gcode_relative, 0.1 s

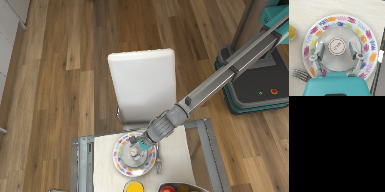R 640 -975 60, 25 -72 -64, -95 -32 -1, 50. Camera 882 -871 1006, -47 -2 -88, 12 99 -9

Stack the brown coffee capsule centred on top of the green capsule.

G91 G1 X-0.5 Y0.8 Z1.4 A-0.5 B-0.1 C0.0 S50.4
